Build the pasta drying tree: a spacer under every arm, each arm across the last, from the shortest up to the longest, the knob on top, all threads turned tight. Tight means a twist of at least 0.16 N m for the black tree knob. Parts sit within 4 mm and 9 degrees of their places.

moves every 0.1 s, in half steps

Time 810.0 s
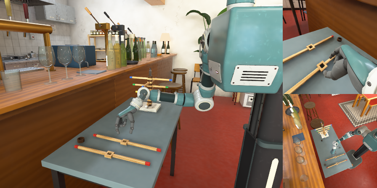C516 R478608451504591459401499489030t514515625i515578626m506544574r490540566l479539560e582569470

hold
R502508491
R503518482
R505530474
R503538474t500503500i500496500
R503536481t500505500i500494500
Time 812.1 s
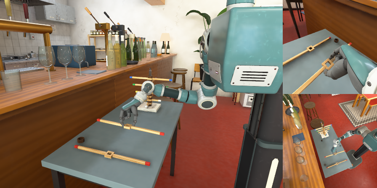C516 R484597456501591459400499495022t514520624i515571625m506544564r490541558l478541552e588567472

R546418593500518500500t501512498i501488498m500501499r500501499l500501499e543468536
R547420597500520500500t502514497i502486497r500501499
R546420597500522500500t502515497i502485497r500501499
R543420596500524500500t502517497i502483496
R541420597499526498500
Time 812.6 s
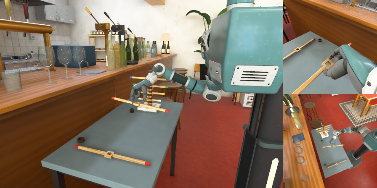C516 R496576482493591459401498515022t515521624i515570626m506545563r490543556l478542551e599558481

R538420600499528498500
R536418600500530500500t501517496
R533418599502534499500
R531418599502536499500
R530420600500540500500
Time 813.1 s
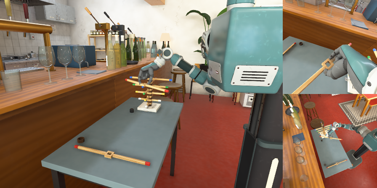C516 R506554509481591463410499543022t515521624i515570626m506545563r490543556l478542551e602551488

R528422602500542500500
R527426605499546498500
R527428607501552498500
R530438610502558499500
R535450613502562499500
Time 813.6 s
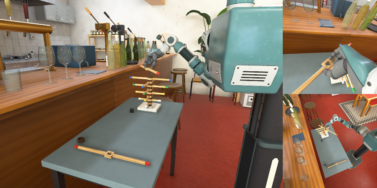C516 R513535538467591475438499578022t515521624i515570626m506545563r490543556l478542551e599542497

R540468615500564500500
R543484617502564499500
R540502609502552499500
R536512594502536499500
R524514566502520499500e500488508
